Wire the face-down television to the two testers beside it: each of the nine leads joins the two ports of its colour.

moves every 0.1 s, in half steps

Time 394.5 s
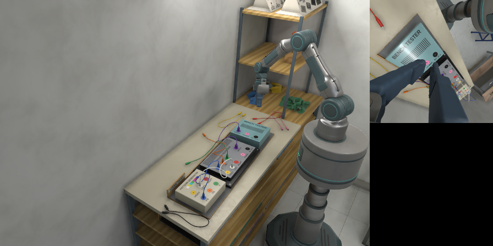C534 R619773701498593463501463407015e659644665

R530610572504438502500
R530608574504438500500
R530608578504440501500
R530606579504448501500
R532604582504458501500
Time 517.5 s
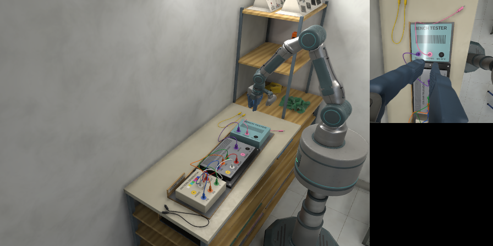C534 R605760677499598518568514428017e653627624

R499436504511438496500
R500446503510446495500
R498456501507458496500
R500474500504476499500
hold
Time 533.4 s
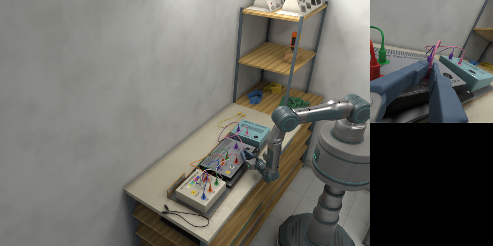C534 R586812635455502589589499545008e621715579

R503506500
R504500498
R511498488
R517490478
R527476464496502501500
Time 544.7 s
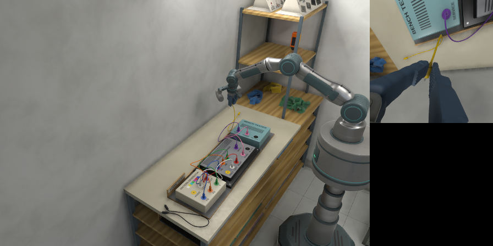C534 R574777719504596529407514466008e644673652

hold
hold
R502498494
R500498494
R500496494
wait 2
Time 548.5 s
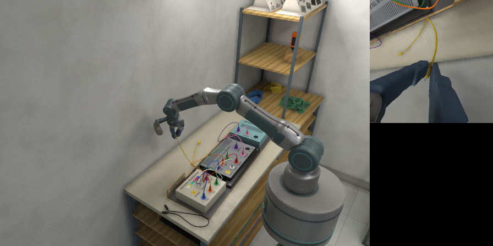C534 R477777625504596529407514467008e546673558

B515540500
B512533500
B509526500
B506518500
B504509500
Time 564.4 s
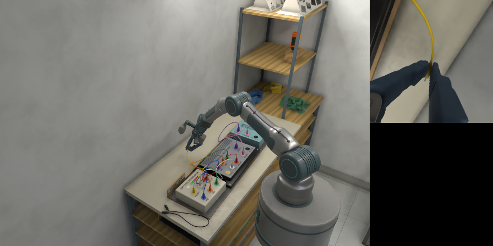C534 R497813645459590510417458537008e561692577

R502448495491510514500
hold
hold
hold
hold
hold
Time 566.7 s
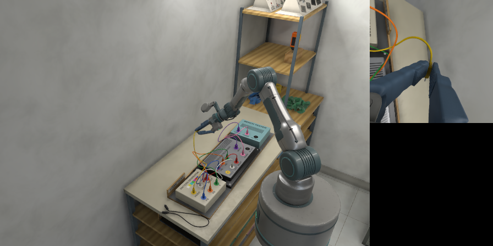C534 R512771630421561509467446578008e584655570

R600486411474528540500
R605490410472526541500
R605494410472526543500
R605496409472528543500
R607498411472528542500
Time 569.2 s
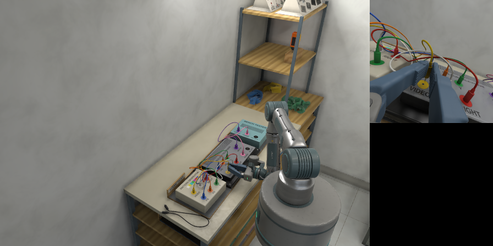C534 R554806594411502545545498589008e613715595

R499518497
R501512498
R503508499
R501506498
hold
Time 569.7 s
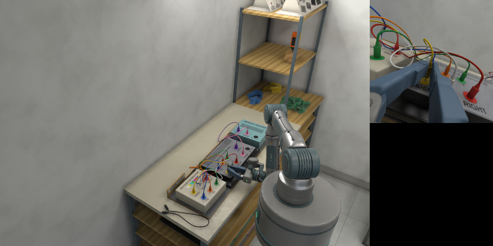C534 R554809594411502545545498589008e613718595

R501502498
hold
R501502498
R501506498
R501512498
R501516498
R501518498
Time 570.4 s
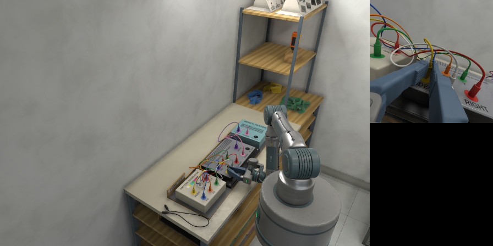C534 R554810594411501545545498589008e613720594

R501522498
R501526499
hold
hold
R500506497
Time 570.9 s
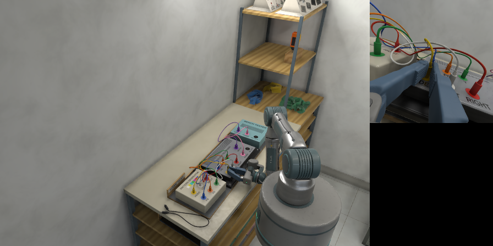C534 R554812594411500545545499589008e613722594

R500496497
R501492498
hold
hold
hold
hold
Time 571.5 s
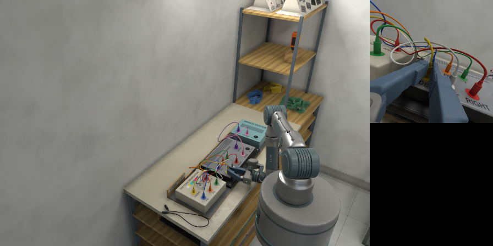C534 R554812594411503545545498589008e613720594

R502500498
R502508498
R501510498
R501510498499500497510
R501506498500500497508
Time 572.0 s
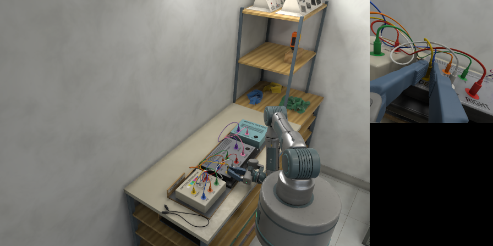C534 R554812594411502545545499589016e613721594

R502500497
R512492493
R527488487501500498500
R543476479499498496500
R546460475500492492500
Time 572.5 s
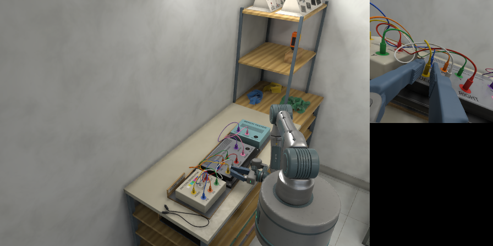C534 R560809592411504545545498590016e620719594

R532448479505476481500
R514446484508462469500
R503448488509454459500
R501452490508452454500
R501456492511454451500
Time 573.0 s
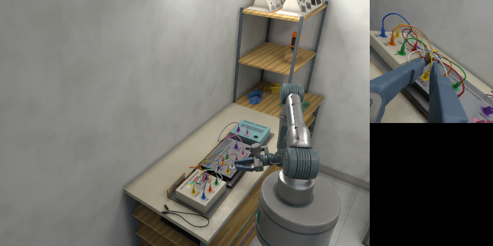C534 R563797588406531514509483598016e627686589

R500460494515456450500
R500462496520458450500
R501462498521460450500
R501462498525464449500
R503462499527466451500
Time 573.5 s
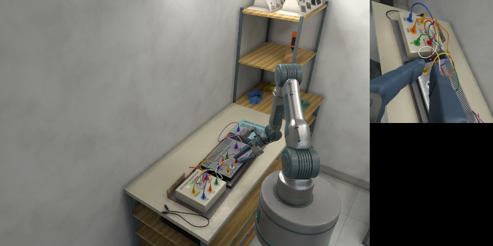C534 R563788588427568493465471589016e613653573

R503462500531468451500
R505458504531472451500
R503448503534478455500
R502436504533486462500
R497406506526508477500
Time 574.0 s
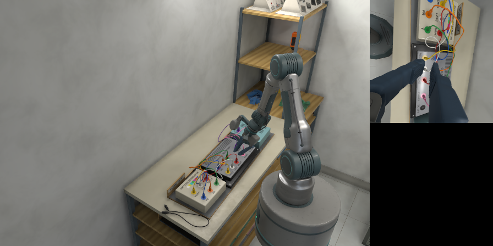C534 R563775589459591505438468571016e600632549

R494380508518528496500
R494380506511534508500
R495404503506530511500
R496446502502518507500
R497480500
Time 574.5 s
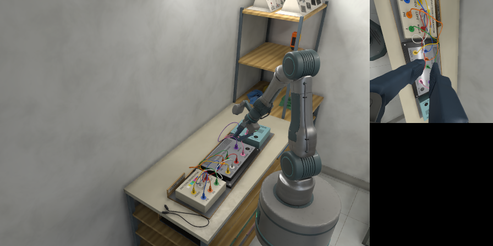C534 R562752591458588521457460581016e604619523

hold
hold
hold
hold
R479496485502496501500
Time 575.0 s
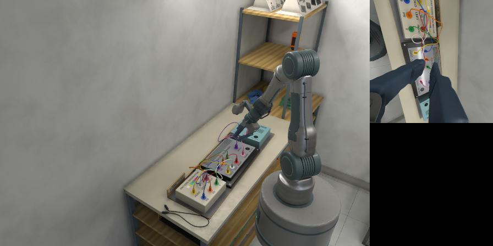C534 R562753591458588521457460581016e604619523

R452496472503490499500
R416494453505476496500
R393492444508464496500
R378492437509456495500
R376496433508452494500
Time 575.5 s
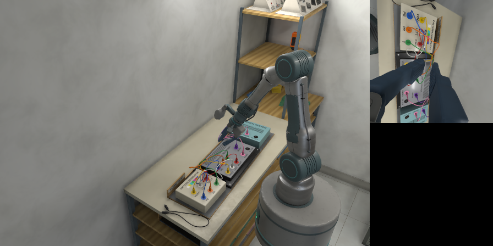C534 R537752578457589515435458564016e597619520

R374498431509452495500
R375504432509452496500
R378520436508450495500
R383538438507450496500
R392562444507450495500
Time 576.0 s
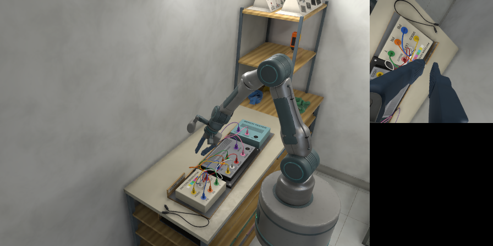C534 R506758562459591504413459527016e580623521

R401578448509450495500
R409594451509450496500
R417602455509450495500
R424608460508450496500
R427612463508452496500
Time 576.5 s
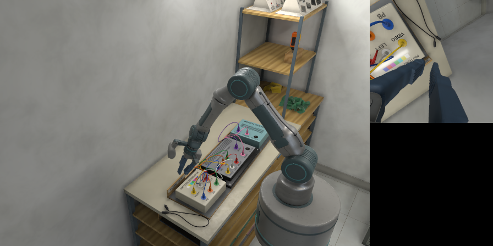C534 R484784551465593493408464484016e554640529

R432616465509454495500
R434618466509458496500
R439618467507466498500
R444614472504478500500
R457592479
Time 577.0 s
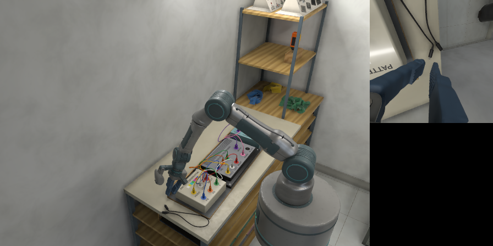C534 R468813543471595489416469456016e532666531

R468566484500496500500
R484534492
hold
hold
hold
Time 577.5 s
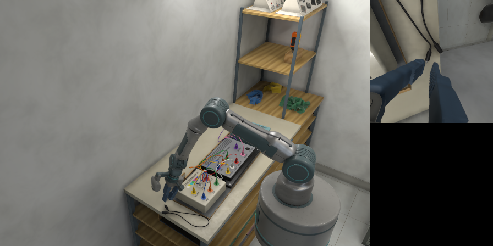C534 R465820541471595489416469456016e527675530

hold
hold
R504500502
hold
hold
hold
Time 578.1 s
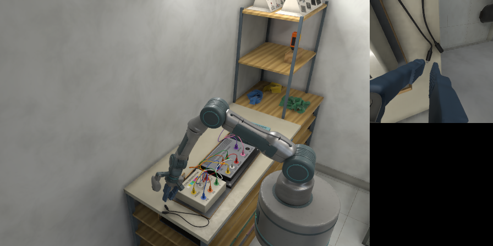C534 R465820542471595489416469456016e527675531

R506508488
R508522475500498500500
R508536471498498499500
R502540474498498499500
R500538482
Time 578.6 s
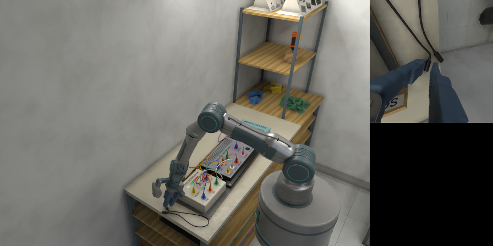C534 R466828537472595488416469455016e524680529

R498528490
R498520495
R499516497
R501510498
R501502498500500500491
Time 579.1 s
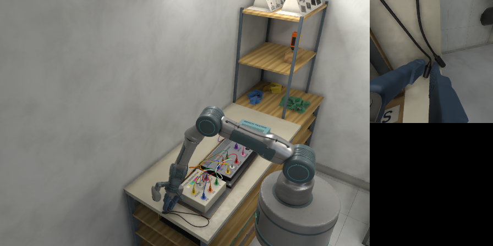C534 R465832536472595488416469455016e522684529

hold
hold
hold
hold
R501500498
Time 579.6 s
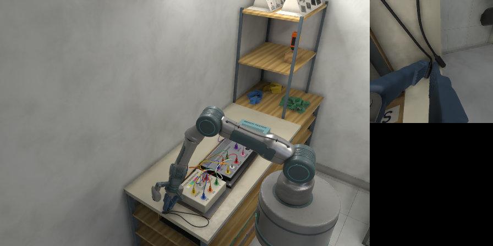C534 R465832536472595487416469455009e522685529

R501500498499500502497
hold
R501498498
R504484502
R505464503502500501500
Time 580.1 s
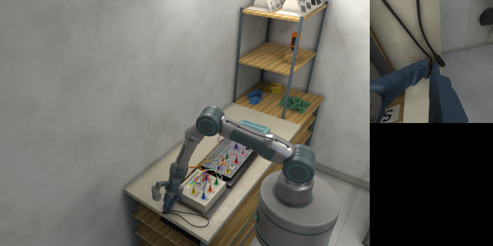C534 R465831536472595487416469455009e522684529

R507424504503500504500
R508396502503500506500
R506386501502502508500
R505404498503500506500
R503442499
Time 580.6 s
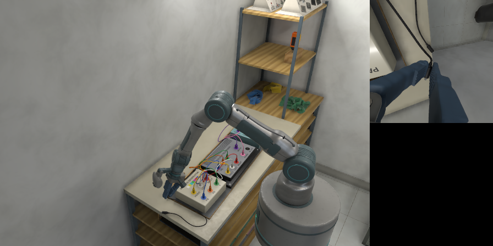C534 R466807537466594490418466454009e531664527

hold
hold
hold
hold
hold
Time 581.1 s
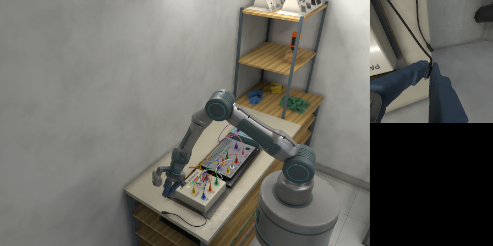C534 R466807537467594490418466454009e532663526

R504472497
R503440499
R501400498499502502500
R503376499498504504500
R504360497494508508500
